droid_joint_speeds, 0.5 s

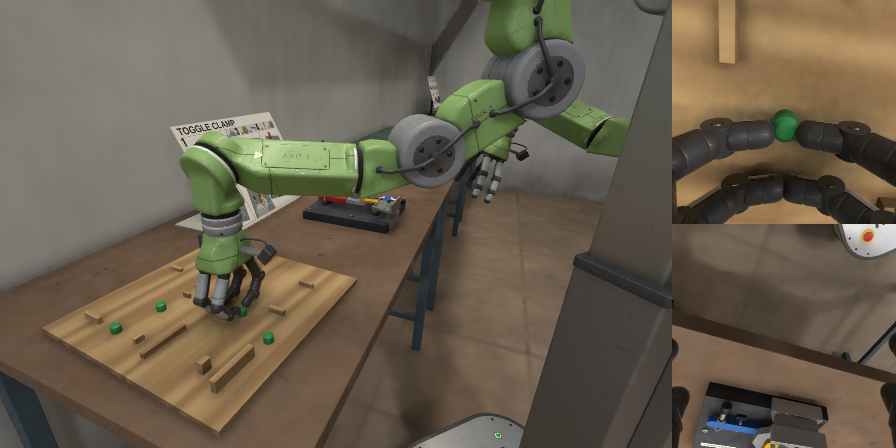R joints -5 -49 65 93 156 122 -8, 370 -97 111, 15 31 -94, -91 42 0, 126, tips 18 -74 147, 18 74 147, -18 74 147, -18 -74 147. L joints 71 -20 63 50 38 -114 -82, 207 568 15, 0 0 -100, -67 74 0, 10, tips 19 13 130, 18 -13 130, -18 -6 130, -18 6 130. Torso joints 796. Base. Camera -330 617 391, 84 -38 -39, -40 -91 1

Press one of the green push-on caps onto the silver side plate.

[0.00, 0.00, 0.00, 0.00, 0.00, 0.00, 0.00, 0.00, 0.000, 0.000, 0.000, 0.000, 0.000, 0.000, 0.000, 0.000, 0.000, 0.000, 0.000, 0.000, 0.00, -0.02, 0.04, 0.01, 0.02, -0.04, 0.02, 1.00, 0.000, 0.000, 0.000, 0.000, 0.000, 0.000, 0.000, 0.000, 0.000, 0.000, 0.000, 0.000, 0.000, 0.000, 0.000, 0.000]
